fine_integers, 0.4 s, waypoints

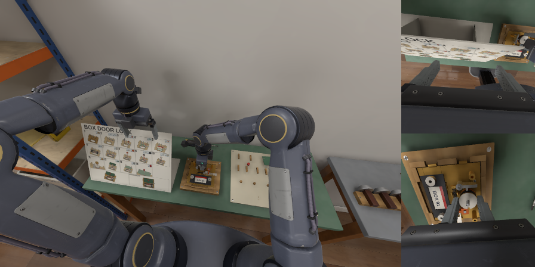R 439 57 923, 0 0 -100, 100 -1 0, 35. L 404 300 1152, 0 0 -100, 0 -100 0, 110. Base. Camera 51 13 1590, 66 10 -74, 14 -99 0
43866,5712,92338,-22270,-22097,23,3472,40377,29973,115191,31401,-2,-29,11000,0,0,0

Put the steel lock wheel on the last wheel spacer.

43877,5690,92110,-22275,-22103,25,4972,40380,29964,115192,31410,-2,-13,11000,-1,0,1
